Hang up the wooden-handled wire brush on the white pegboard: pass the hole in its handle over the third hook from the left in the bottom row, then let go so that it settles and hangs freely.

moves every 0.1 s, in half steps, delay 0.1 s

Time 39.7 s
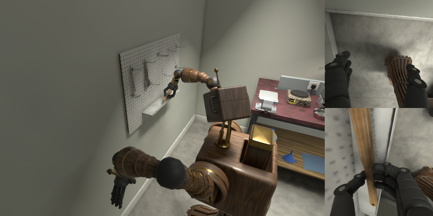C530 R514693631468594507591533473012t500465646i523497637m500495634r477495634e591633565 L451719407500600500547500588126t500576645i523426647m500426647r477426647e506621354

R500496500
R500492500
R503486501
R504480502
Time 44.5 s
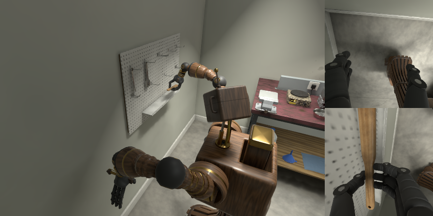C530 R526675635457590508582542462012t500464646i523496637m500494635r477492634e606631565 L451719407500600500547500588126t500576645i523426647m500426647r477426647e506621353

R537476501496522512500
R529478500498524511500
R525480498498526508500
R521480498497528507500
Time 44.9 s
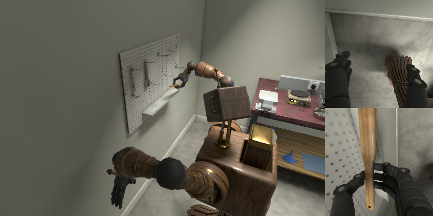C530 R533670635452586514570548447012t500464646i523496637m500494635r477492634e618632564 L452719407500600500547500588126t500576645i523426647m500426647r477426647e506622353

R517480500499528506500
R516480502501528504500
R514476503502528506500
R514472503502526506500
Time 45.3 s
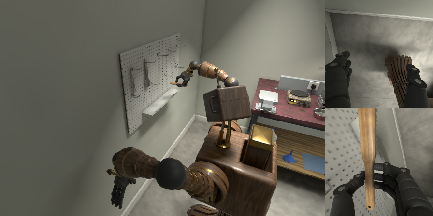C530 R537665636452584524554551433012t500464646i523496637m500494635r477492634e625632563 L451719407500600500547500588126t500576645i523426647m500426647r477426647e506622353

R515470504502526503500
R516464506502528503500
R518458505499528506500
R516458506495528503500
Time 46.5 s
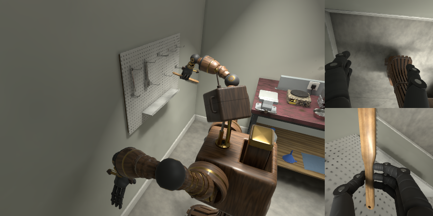C530 R544652641469585543501545411012t500464646i523496637m500494635r477492634e620625556 L452719407500600500547500588126t500576645i523426647m500426647r477426647e506622353

R498502504500516500500 L500500500
R497504502500512500500
R495504503502508499500
R497504502502506499500
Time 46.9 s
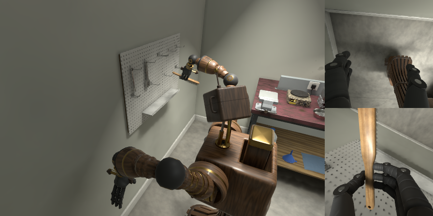C530 R543653642473585546492546411012t500464646i523496637m500494635r477492634e618624556 L451719407500600500547500588126t500576645i523426647m500426647r477426647e506622353

R498502501 L503498498
L503498498
R500498500
R498500501 L497500502
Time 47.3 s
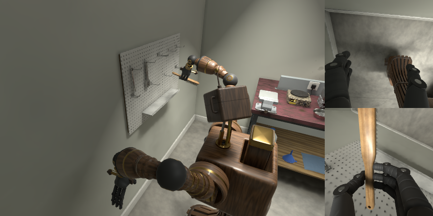C530 R543653642474584547490546412012t500464646i523496637m500494635r477492634e617624556 L452719406500600500547500588126t500576645i523426647m500426647r477426647e506622353

hold
hold
L502498499
R502498499
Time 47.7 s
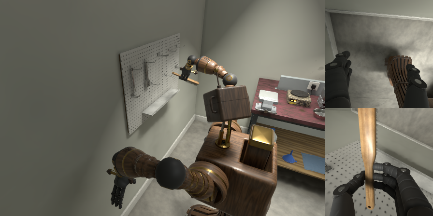C530 R543653643474584547490546412012t500464646i523496637m500494635r477492634e617624556 L451719407500600500547500588126t500576645i523426647m500426647r477426647e506621353

hold
R497498499
R496498498
hold
hold
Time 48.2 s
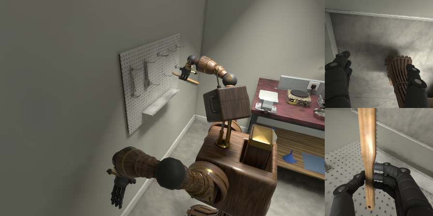C530 R542653643474585547490546412012t500464646i523496637m500494635r477492634e617624556 L451719407500600500547500588126t500576645i523426647m500426647r477426647e506622353

hold
R503498498 L502500499
R496502501500500500500
R491504504498500501500 L499500498
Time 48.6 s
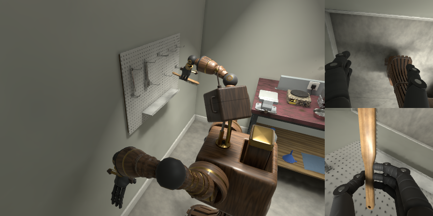C530 R543653643474584547490546412012t500464646i523496637m500494635r477492634e617624556 L452719407500600500547500588126t500576645i523426647m500426647r477426647e506622353

R491506504498498501500
hold
R500504500
R500504500
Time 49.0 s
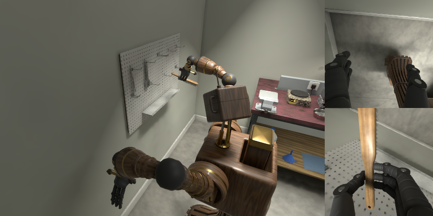C530 R541655643473585546491545411012t500464646i523496637m500494635r477492634e616624557 L451719407500600500547500588126t500576645i523426647m500426647r477426647e506622353

R500504500
R501504502
R500502500
R500502500
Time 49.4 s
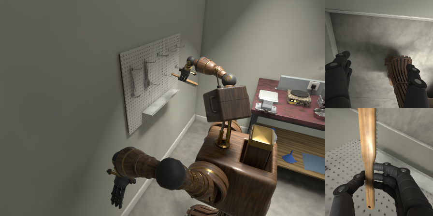C530 R541656644473585546491545411012t500464646i523496637m500494635r477492634e616625557 L451719407500600500547500588126t500576645i523426647m500426647r477426647e506622353

R499502498500500500500
R500502500 L502498499
R501504502
hold
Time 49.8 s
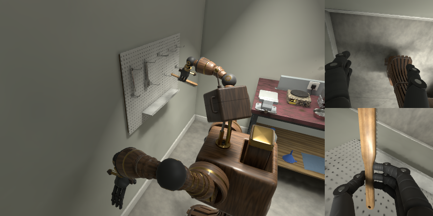C530 R540657644472585546491545411012t500464646i523496637m500494635r477492634e616625558 L452719406500600500547500588126t500576645i523426647m500426647r477426647e506621353

hold
hold
R502496499
L500500500
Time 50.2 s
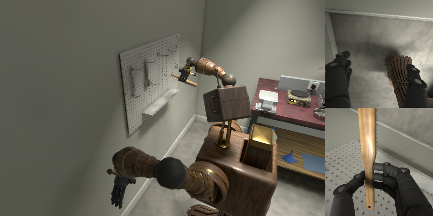C530 R541657644473585546491545411012t500464646i523496637m500494635r477492634e616625558 L452719407500600500547500588126t500576645i523426647m500426647r477426647e506621353

hold
R500502500
R499504498 L502498496
R498506501t500511498i500497498m500497497r500498497
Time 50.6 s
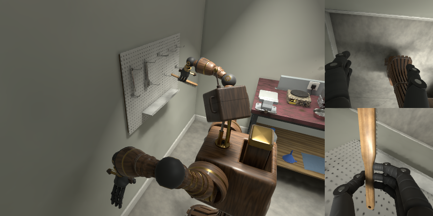C530 R541658644472585546490545411012t500464646i523496637m500494635r477492634e616625558 L451719407500600500547500588126t500576645i523426647m500426647r477426647e506622353

R497510502t500518496i500496497m500496495r500497495 L500500500
R496512501501502502500t500525494i500494496m500495494r500496495 L501500502
R496512501502504506500t500530491i500492494m500492492r500494493 L502498499
R493510497502504511500t500531490i500489493m500490492r500492494
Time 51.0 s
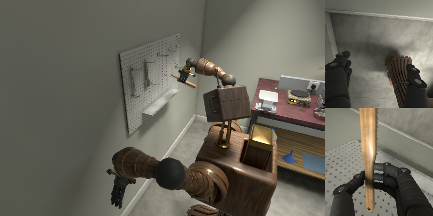C530 R539660645472584546489545411012t500465646i523498638m500495634r477493631e617626559 L451719407500600500547500588126t500576645i523426647m500426647r477426647e506622353

R492510496502506513500t500531490i500487492m500488492r500489494
R492514496504508517500
R489516495505512521500 L501500502
R487514495504512524500
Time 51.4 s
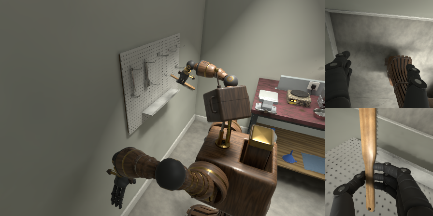C530 R537663644465579550479545413012t500465646i523497637m500495634r477493632e623629560 L451719407500600500547500588126t500576645i523426647m500426647r477426647e506622353

R487514495502512525500
R484514494502512528500
R479516495503514529500
R477518494502514532500
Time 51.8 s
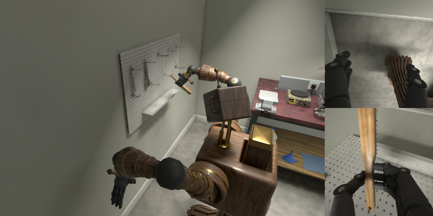C530 R533666643455570555461540417012t500465646i523497637m500495634r477493632e630635563 L452719407500600500547500588126t500576645i523426647m500426647r477426647e506622353

R475516495501512533500t500509499i500497499m500496499r500496499
R475514495501510533500t500515497i500495497m500493497r500494497
R476512497500510532500t500522495i500494496m500491496r500492496
R478508496500508529500t500529492i500492494m500489494r500489493 L501498497
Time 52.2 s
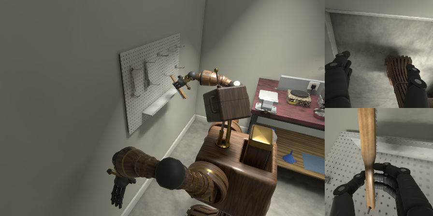C530 R527670642444557560445529422013t500464646i523497637m500494635r477493633e635643567 L451719407500600500547500588126t500576645i523426647m500426647r477426647e506622353

R482504495501506526500t500531490i500490493m500488493r500489493 L502498496
R484504498499504520500i500488492m500488491r500488492 L500500500
R494502502 L498500504
hold
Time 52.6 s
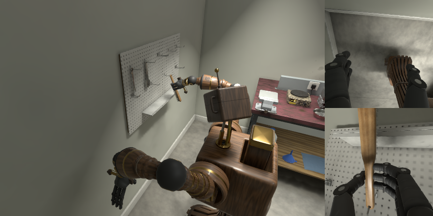C530 R522671642437547563437518424012t500464646i523496637m500494635r477492633e637648569 L452719406500600500547500588126t500576645i523426647m500426647r477426647e506621353

Rt500511498i500498499m500498498r500498498
Rt500518496i500497498m500496496r500497496
R500500500t500505498i500538510m500540512r500542514 L500500500
Rt500496499i500551509m500555512r500551513
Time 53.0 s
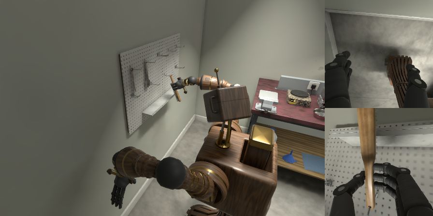C530 R523671642438547563438518424013t500464646i523498637m500495635r477494633e637648569 L451719407500600500547500588126t500576645i523426647m500426647r477426647e506621353

R499500498t500484499i500562503m500561507r500562508 L501500497
R499498498t500480500i500534500m500533500r500533501
Ri500510499m500510499r500513499 L502498499
Ri500496501m500498500r500499500
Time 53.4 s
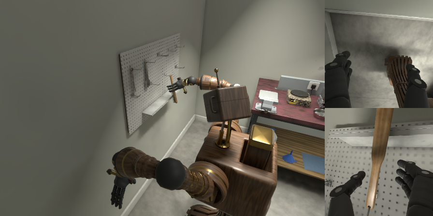C530 R522671642438547563438518424085t500452645i523557646m500555646r477554646e637648569 L451719407500600500547500588126t500576645i523426647m500426647r477426647e506622353

hold
hold
R499498498
R497500499500500500500
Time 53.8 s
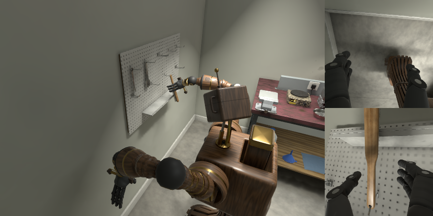C530 R523671642438547563437518424087t500448645i523552647m500552646r477552646e637648569 L452719407500600500547500588126t500576645i523426647m500426647r477426647e506622353

hold
R500498500
R502498499
R505498497
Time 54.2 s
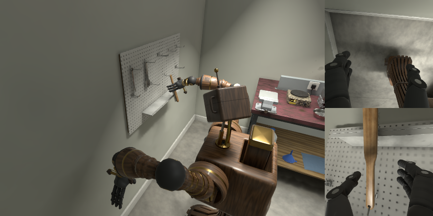C530 R522671642438547563437518424087t500447645i523552647m500552646r477552647e637647569 L452719407500600500547500588126t500576645i523426647m500426647r477426647e506622353

R511496495
R517492493 L501500502
R524488489
R532484486
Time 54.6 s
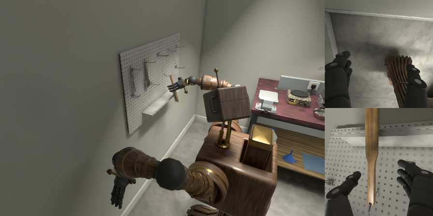C530 R525670641438547563437518424087t500447645i523552647m500552646r477552647e641653570 L451719407500600500547500588126t500576645i523426647m500426647r477426647e506622353

R535476481
R536466478 L503498498
R539456479 L502498496
R535454481 L499500498
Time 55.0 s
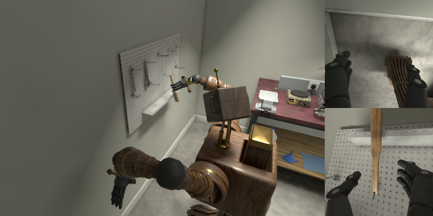C530 R533663636437547562438518424087t500447645i523552647m500552646r477552647e646665572 L452719406500600500547500588126t500576645i523426647m500426647r477426647e506622352

R534456482 L495500503
R537454483 L498500504
R533460485
R522474490
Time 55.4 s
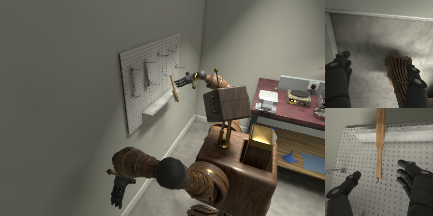C530 R541653632438547563437518424087t500447645i523552647m500552646r477552647e649667571 L451719407500600500547500588126t500576645i523426647m500426647r477426647e506621353

R510488493
hold
hold
R500498500
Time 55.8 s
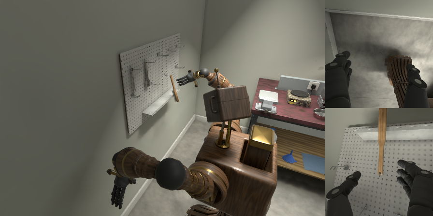C530 R543651631438547563437518424087t500447645i523552647m500552646r477552647e649667571 L452719407500600500547500588126t500576645i523426647m500426647r477426647e506622353

hold
hold
hold
L500498500
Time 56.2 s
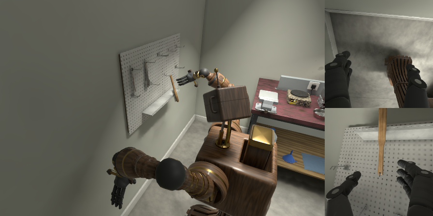C530 R543651631438547563437518424087t500447645i523552647m500552646r477552647e650666571 L451719407500600500547500588126t500576645i523426647m500426647r477426647e506622353

hold
R497500499
hold
L502500499
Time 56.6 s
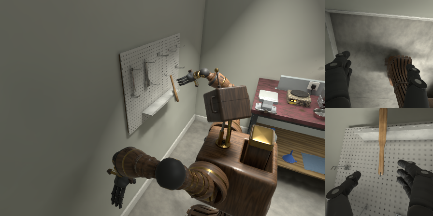C530 R543651631438547563437518424087t500447645i523552647m500552646r477552647e650666570 L451719407500600500547500588126t500576645i523426647m500426647r477426647e506622353

hold
hold
R500500500
hold
